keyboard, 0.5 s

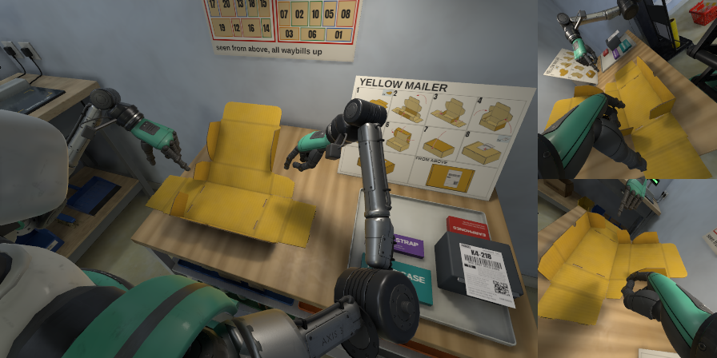R 66 479 460, 0 100 -1, -83 0 55, 0, tips 34 81 93, 29 111 121, 5 39 67, -10 37 62, -22 37 57. L -333 470 513, 0 100 0, -96 -1 28, 72, tips 15 12 123, 15 -106 124, 6 -44 74, -10 -40 66, -21 -39 59. Base. Camera 1392, -7 73 68, 100 9 0

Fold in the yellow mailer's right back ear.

R> d14 f39 w59 i3 e6 l2 thumb -1 -1 0 middle 0 1 -1 ring 0 0 -1 little 0 0 -2 L> d75 f9 s28 x22 thumb 0 -14 1 index -1 14 1
